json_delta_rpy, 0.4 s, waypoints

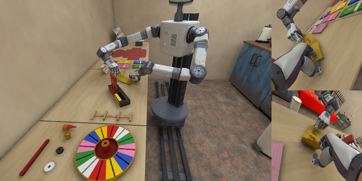R 579 -206 44, -2 11 -99, -21 97 11, 18, tips 17 24 106, 17 70 108, 6 44 75, -10 41 66, -21 39 60. L 501 -57 6, 5 -25 -97, -20 95 -25, 12, tips 18 -28 106, 17 -66 108, 7 -44 75, -9 -40 66, -21 -39 59. Base. Camera 1094 689 525, -53 -65 -54, -76 65 -4

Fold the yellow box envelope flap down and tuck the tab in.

{"right": {"position": {"x": -6.0, "y": -28.5, "z": -23.5}, "rotation": {"roll": 2.0, "pitch": 0.6, "yaw": 0.0}, "grip": 0.18, "thumb": {"thumb_x": -0.3, "thumb_y": -0.6, "thumb_z": 0.0}, "index": {"index_x": -0.1, "index_y": -0.1, "index_z": 0.0}, "middle": {"middle_x": 0.0, "middle_y": -0.1, "middle_z": -0.7}, "little": {"little_x": 0.2, "little_y": 0.0, "little_z": 0.1}}, "left": {"position": {"x": -0.4, "y": 1.1, "z": -8.2}, "rotation": {"roll": 0.6, "pitch": 0.3, "yaw": -0.1}, "index": {"index_x": -1.0, "index_y": -0.6, "index_z": 2.1}, "middle": {"middle_x": 0.0, "middle_y": 0.0, "middle_z": 0.1}, "ring": {"ring_x": 0.0, "ring_y": 0.1, "ring_z": -0.1}, "little": {"little_x": 0.2, "little_y": 0.0, "little_z": 0.0}}}
